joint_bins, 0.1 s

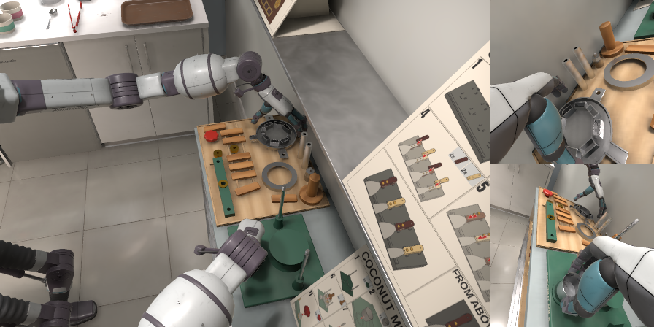R joints 101 56 -75 97 95 -56 -25, 763 -223 70, 0 2 -100, 50 86 2, 46, tips 21 23 153, 30 90 155, 5 90 154. L joints 89 27 -36 60 60 -70 -22, 984 244 58, 2 -1 -100, -82 57 -3, 119, tips 22 31 141, 30 -148 141, 6 -149 142. Torso joints 419. Base. Camera 633 -705 1027, 16 63 -76, 98 -22 2

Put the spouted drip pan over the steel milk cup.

128 128 128 128 128 128 128 68 128 128 128 128 128 128 128 128 128 127 128 128 128 128 128 128 255 128 128 128 128 128 128 128 128 128 128 128 128 128
